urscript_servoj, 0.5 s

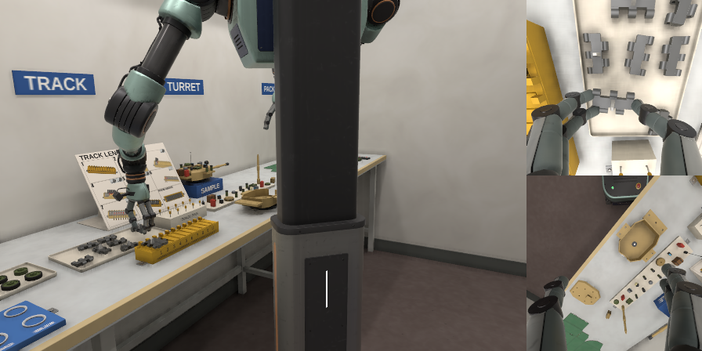R joints 43 -14 68 -11 -111 -85, 608 -126 338, 0 0 -100, 0 100 0, 126, tips 0 -75 146, 12 74 147, -12 74 147. L joints -15 32 83 33 -69 -144, 316 444 51, 0 0 -100, 77 64 0, 47, tips 0 32 145, 12 -35 147, -12 -27 146. Torso joints 945. Base. Camera -902 309 441, 96 -22 -20, -23 -97 -3
servoj([0.7436, -0.2400, 1.1939, -0.1896, -1.9460, -1.4763]) # right
rq_move(0) # right
set_thumb([0.000, -0.075, 0.146]) # right
set_index([0.012, 0.074, 0.147]) # right
set_middle([-0.012, 0.074, 0.147]) # right
servoj([-0.2556, 0.5525, 1.4432, 0.5734, -1.2078, -2.5182]) # left
rq_move(161) # left
set_thumb([0.000, 0.032, 0.145]) # left
set_index([0.012, -0.035, 0.147]) # left
set_middle([-0.012, -0.027, 0.146]) # left
set_torso([0.945])
set_base([0.000, 0.000, 0.0000])

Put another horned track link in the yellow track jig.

servoj([0.7437, -0.2389, 1.1932, -0.1883, -1.9453, -1.4766]) # right
servoj([-0.5642, 0.5908, 1.8320, 0.5261, -1.2399, -2.1796]) # left
rq_move(190) # left
set_thumb([0.000, 0.022, 0.143]) # left
set_index([0.012, -0.021, 0.145]) # left
set_middle([-0.012, -0.026, 0.145]) # left
